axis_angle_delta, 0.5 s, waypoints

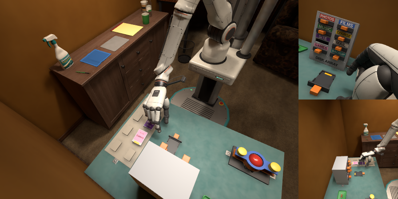R 644 0 63, 35 41 -84, 91 9 42, 40, tips 21 24 176, 22 109 178, 8 62 105, -14 57 94, -31 56 84. Base. Camera 939 200 719, -46 -43 -78, -61 79 -7

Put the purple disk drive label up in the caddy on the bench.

position: 0.7 -2.9 -0.1; rotation: -0.13 0.12 0.98 32.0; gripper: 4.0; thumb: 0.0 -0.1 0.1; index: 0.0 0.0 0.0; middle: 0.0 0.0 0.0; little: 0.0 0.0 0.0
base: 0.0 0.0 0.0
